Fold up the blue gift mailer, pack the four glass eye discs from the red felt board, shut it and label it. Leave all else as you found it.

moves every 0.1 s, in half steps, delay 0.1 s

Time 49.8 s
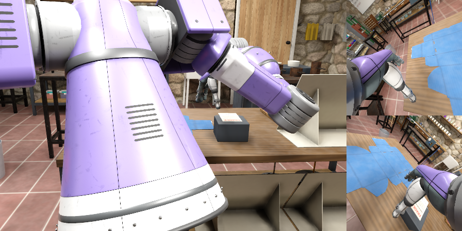C517 R532563498500600500453500588096t515488623i521606624m504606625r487607622e574547418 L428560491500600500548500412096t515512623i521394624m504394625r487393622e375518430

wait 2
B500502498
B500504496
B501505493
B501507491
B501509489
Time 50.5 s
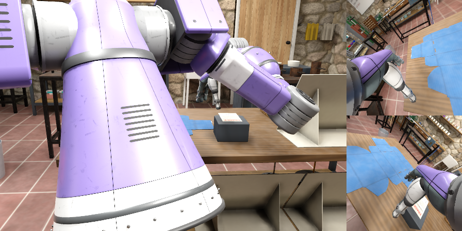C517 R533563496500600500454500589096t515488623i521606624m504606625r487607622e573547415 L428560491500600500546500411096t515512623i521394624m504394625r487393622e374518431

B501510487
B501512485
B501513483
B501515481
B502517479
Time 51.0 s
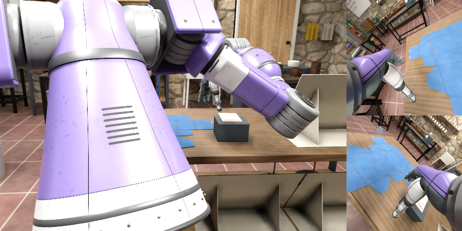C517 R533563490500600500459500591096t515488623i521606624m504606625r487607622e569547407 L429560491500600500541500409096t515512623i521394624m504394625r487393622e371518434

B502518477
B502520475
B502521474
B502523471
B503525469
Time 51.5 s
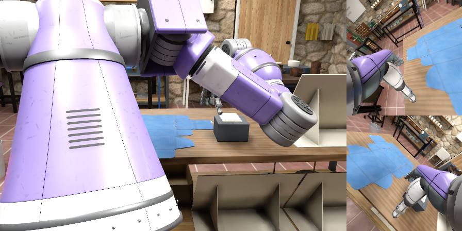C517 R533563480500600500468500595096t515488623i521606624m504606625r487607622e561547394 L429560491500600500532500405096t515512623i521394624m504394625r487393622e367518439

B503526467
B503527466
B503529464
B504530462
B504530462
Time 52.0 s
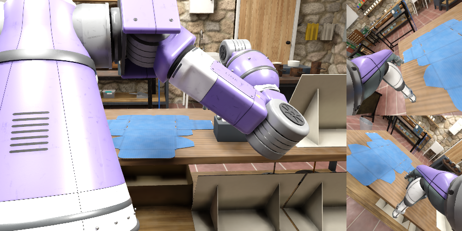C517 R532563467500600500481500598096t515488623i521606624m504606625r487607622e548547378 L430560490500600500519500402096t515512623i521394624m504394625r487393622e362518448

B504532460
B504533458
B504535456
B504535456
B504536456
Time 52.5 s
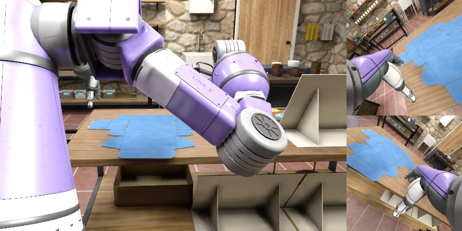C517 R528563451500600500496500600096t515488623i521606624m504606625r487607622e530547360 L431560490500600500504500400096t515512623i521394624m504394625r487393622e357518458

B505537453
B505537453
B505538452
B504538452
B505539450
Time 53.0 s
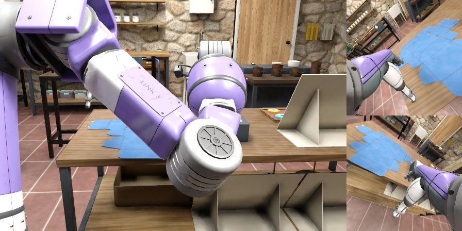C517 R521563434500600500514500599096t515488623i521606624m504606625r487607622e506547344 L432560490500600500486500401096t515512623i521394624m504394625r487393622e353518471

B505540449
B505542448
B505541449
B506542447
B506542447
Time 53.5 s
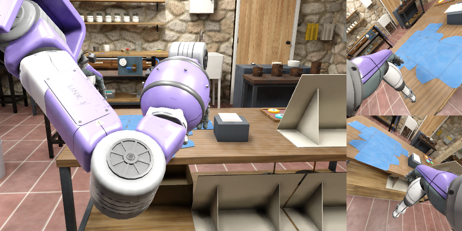C517 R509563417500600500533500595096t515488623i521606624m504606625r487607622e478547332 L433560488500600500467500405096t515512623i521394624m504394625r487393622e352518486

B505541448
B505542447
B505541448
B505541448
B506542447
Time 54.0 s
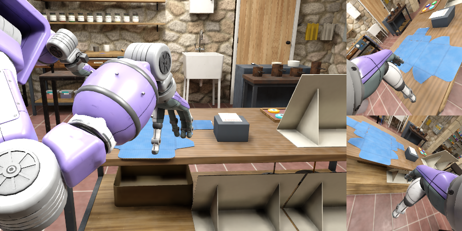C517 R496563403500600500549500587096t515488623i521606624m504606625r487607622e454547326 L434560487500600500451500413096t515512623i521394624m504394625r487393622e353518497

B506542448
B505541449
B505540449
B505541448
B505540449
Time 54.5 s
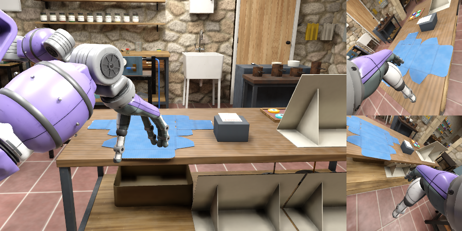C517 R478563391500600500566500575096t515488623i521606624m504606625r487607622e417547324 L435560486500600500434500425096t515512623i521394624m504394625r487393622e359518514

B505540450
B505539451
B505538452
B505538452
B505537454
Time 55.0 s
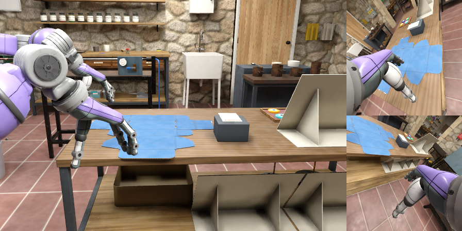C517 R460563383500600500578500562096t515488623i521606624m504606625r487607622e388547329 L435560485500600500422500438096t515512623i521394624m504394625r487393622e365518526

B504536455
B504535456
B504534457
B504533458
B504531460
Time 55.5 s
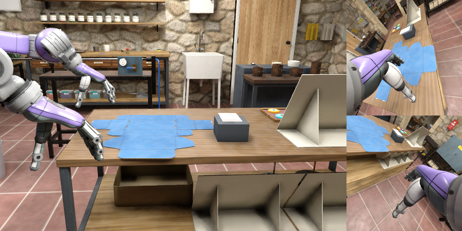C517 R443563380500600500587500548096t515488623i521606624m504606625r487607622e363547337 L435560484500600500413500452096t515512623i521394624m504394625r487393622e373518536

B504530462
B503529464
B503529464
B503527465
B503525468
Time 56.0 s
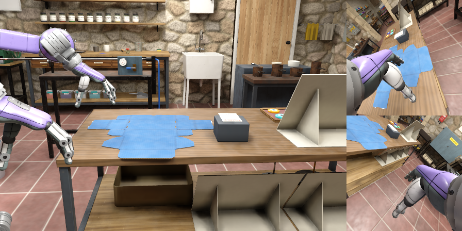C517 R429562379500600500593500536096t515488623i521606624m504606625r487607622e344547347 L435560483500600500407500464096t515512623i521394624m504394625r487393622e381518543

B502524470
B502523472
B502522473
B502519476
B502518477
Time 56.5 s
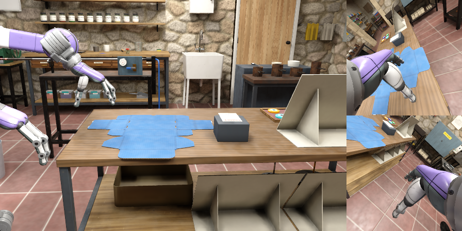C517 R418562379500600500596500526096t515488623i521606624m504606625r487607622e330547357 L434560483500600500404500474096t515512623i521394624m504394625r487393622e387518548

B502517479
B502515481
B501513483
B501512485
B501510488
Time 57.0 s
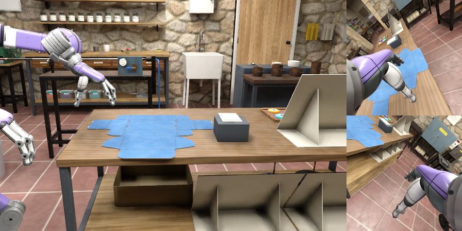C517 R411563380500600500598500520096t515488623i521606624m504606625r487607622e322547364 L434560482500600500402500480096t515512623i521394624m504394625r487393622e391518550

B501508490
B500507492
B500505493
B500503496
hold
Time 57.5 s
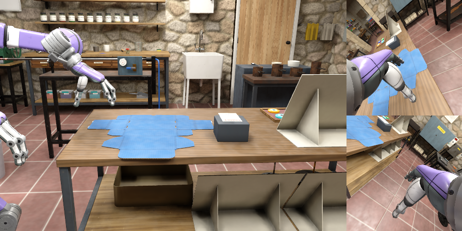C517 R408563381500600500599500517096t515488623i521606624m504606625r487607622e318547367 L434560482500600500401500483096t515512623i521394624m504394625r487393622e393518551

B500501500
B501503500
B501506499
B500509499
B500512500
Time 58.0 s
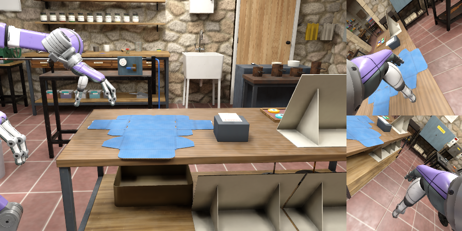C517 R408563383500600500599500517096t515488623i521606624m504606625r487607622e318547369 L434560484500600500401500483096t515512623i521394624m504394625r487393622e393518553

B500514500
B501517499
B501519499
B501521500
B500524500
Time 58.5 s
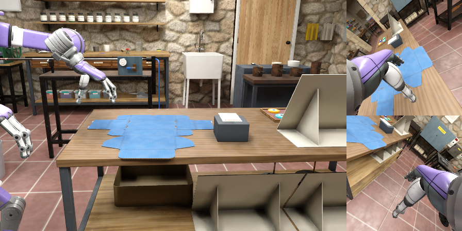C517 R406563392500600500599500517096t515488623i521606624m504606625r487607622e317547378 L433560493500600500401500483096t515512623i521394624m504394625r487393622e392518562

B500527499
B501528499
B501530499
B501531499
B501533499
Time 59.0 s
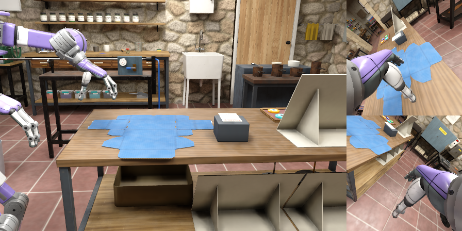C517 R404563406500600500599500516096t515488623i521606624m504606625r487607622e314547393 L431560507500600500401500484096t515512623i521394624m504394625r487393622e390518577

B501535499
B501537499
B502538499
B502539499
B501540498
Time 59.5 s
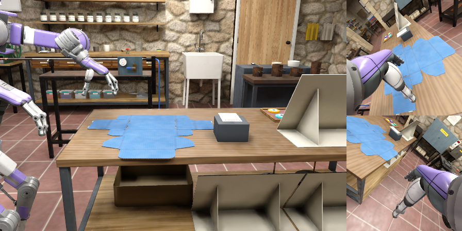C517 R401563426500600500599500516096t515488623i521606624m504606625r487607622e311547413 L428560526500600500401500484096t515512623i521394624m504394625r487393622e388518597

B501541498
B501540499
B501540499
B501541499
B502541499
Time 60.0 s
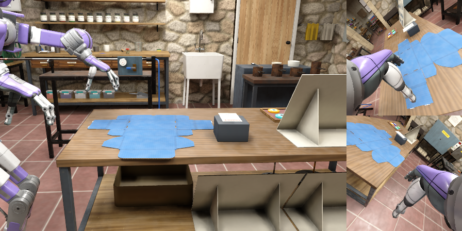C517 R398563446500600500599500515096t515488623i521606624m504606625r487607622e308547434 L426560547500600500401500485096t515512623i521394624m504394625r487393622e385518618

B502541499
B501540499
B501539499
B501538499
B501537498
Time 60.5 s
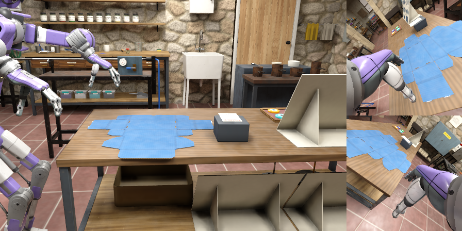C517 R395563466500600500599500515096t515488623i521606624m504606625r487607622e305547451 L423560566500600500401500485096t515512623i521394624m504394625r487393622e384518635

B501537498
B501535499
B501534499
B501532499
B501530499
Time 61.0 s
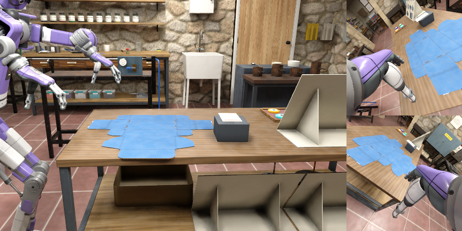C517 R392563485500600500599500514096t515488623i521606624m504606625r487607622e302547474 L421560586500600500401500486096t515512623i521394624m504394625r487393622e381518656

B501528500
B501526500
B501523499
B501521499
B500519499
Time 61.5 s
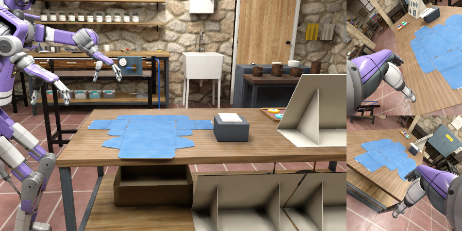C517 R390563499500600500599500514096t515488623i521606624m504606625r487607622e300547487 L419560599500600500401500486096t515512623i521394624m504394625r487393622e380518670

B500517500
B500514500
B501511500
B501508499
B500506499
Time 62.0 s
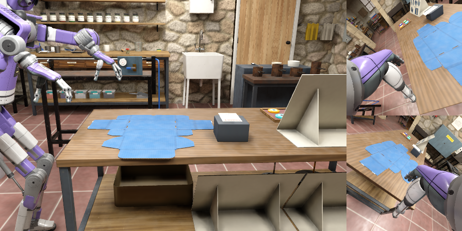C517 R389563505500600500599500514096t515488623i521606624m504606625r487607622e300547494 L419560606500600500401500486096t515512623i521394624m504394625r487393622e379518677

hold
hold
hold
hold
hold
